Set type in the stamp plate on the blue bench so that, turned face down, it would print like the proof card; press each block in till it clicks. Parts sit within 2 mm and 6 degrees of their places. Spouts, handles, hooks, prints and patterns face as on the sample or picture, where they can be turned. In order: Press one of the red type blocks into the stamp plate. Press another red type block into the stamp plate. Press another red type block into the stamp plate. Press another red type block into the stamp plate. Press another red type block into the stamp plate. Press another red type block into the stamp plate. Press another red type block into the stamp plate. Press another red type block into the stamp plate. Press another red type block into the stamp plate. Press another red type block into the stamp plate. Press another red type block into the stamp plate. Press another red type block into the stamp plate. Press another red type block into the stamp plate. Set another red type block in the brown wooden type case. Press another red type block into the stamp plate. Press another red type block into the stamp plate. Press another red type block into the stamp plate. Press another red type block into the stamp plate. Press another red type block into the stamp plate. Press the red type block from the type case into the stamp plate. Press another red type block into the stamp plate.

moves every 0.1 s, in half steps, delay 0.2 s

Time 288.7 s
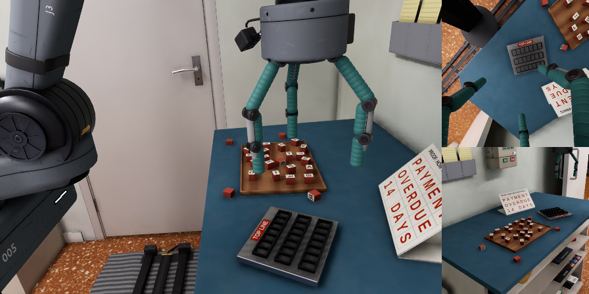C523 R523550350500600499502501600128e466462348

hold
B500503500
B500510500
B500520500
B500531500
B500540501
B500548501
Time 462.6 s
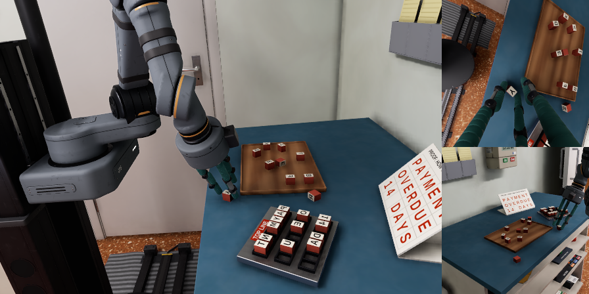C523 R494600417523590537547456577038e458484416

hold
hold
hold
hold
R498500502
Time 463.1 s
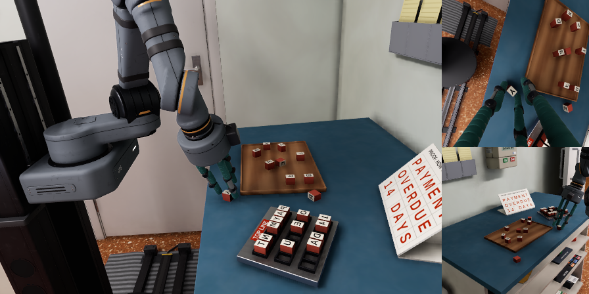C523 R494599417522591536547458578038e458484417

hold
hold
hold
R500502500500500500462
R500504500
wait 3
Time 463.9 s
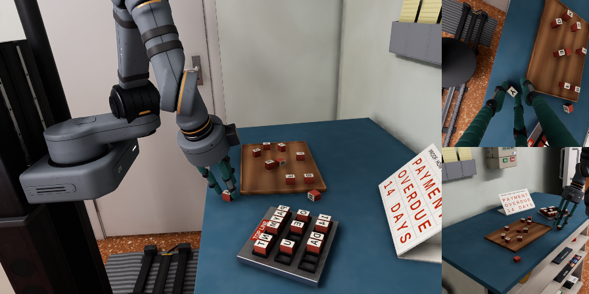C523 R493600417522591536547458577031e458484417

hold
hold
hold
hold
R500484500
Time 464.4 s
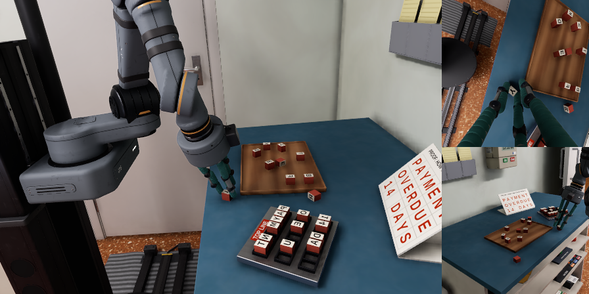C523 R493600417522591536547458578026e458484417

R502468500500502500500
R506454494500508506500
R510450484500520512500
R521460470500540520500
R531472459500558528500
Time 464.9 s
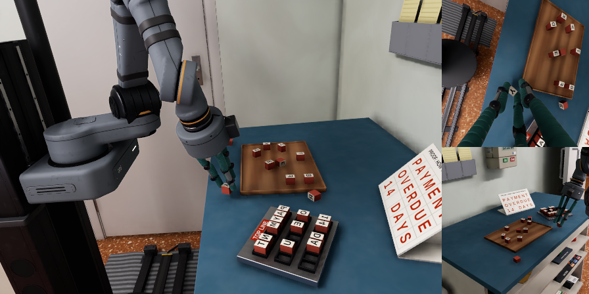C523 R494594416522591535550459576025e455481421

R537484449497572532500
R537492443493578532500
R535496441490580528500
R535498441488582524500
R535498441486582522500
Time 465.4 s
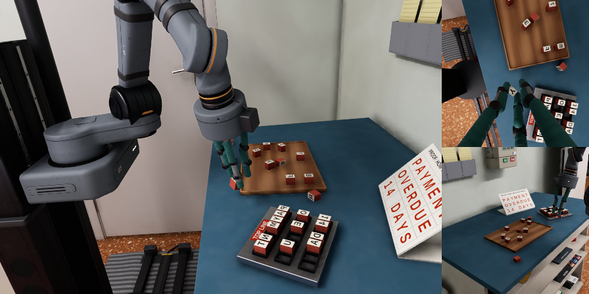C523 R502587404513597522591480537025e459481422

R533498441486584520500
R531496443484584516500
R529496442480584512500
R529496442478584510500
R529496442478584508500
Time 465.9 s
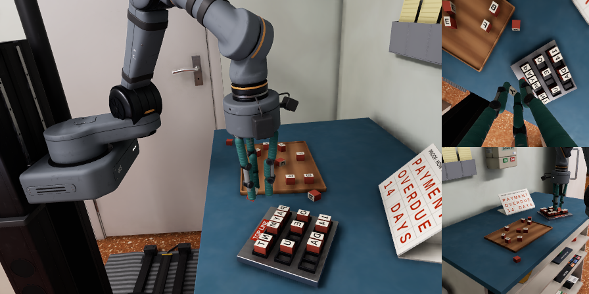C523 R511586388502600503593499462025e468486419

R529496442476582504500
R527494444474582500500
R527494446472582498500
R527494446470580495500
R527496448468580491500
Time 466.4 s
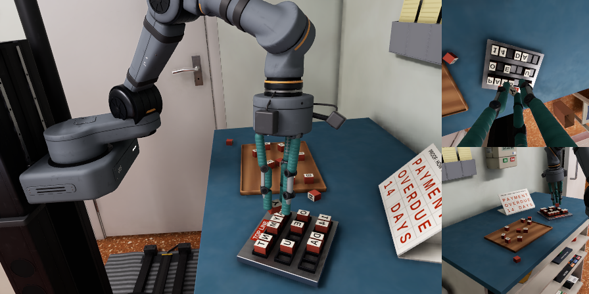C523 R519584372492598484539489409025e479494415

R525500450466576489500
R523512456470564489500
R523524462476548490500
R514532476486528492500
R506530490494512496500
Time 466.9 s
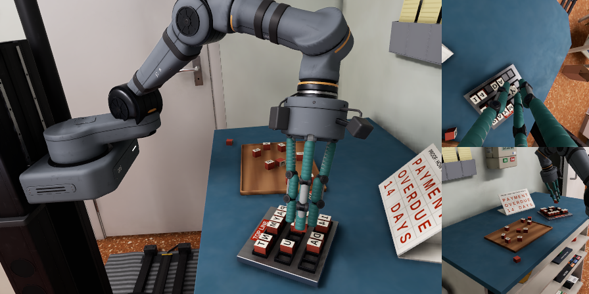C523 R526584359481592467469462413025e490505412

R502518498
hold
R500502500500500500500
R498500500
hold
